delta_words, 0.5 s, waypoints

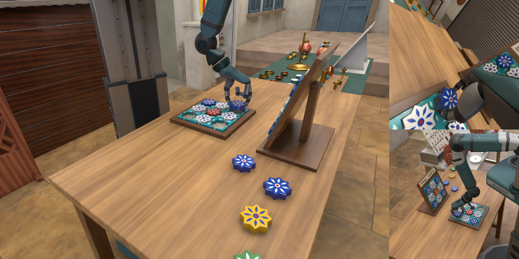R 146 339 793, 0 100 -8, 97 -2 -24, 29, tips 15 16 124, 16 76 126, 7 44 66. Base. Camera 392, -2 49 87, 100 4 0

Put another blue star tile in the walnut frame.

R down 13 near 1 ccw 1 close 15t500505499i500495500m500500500 B500500500
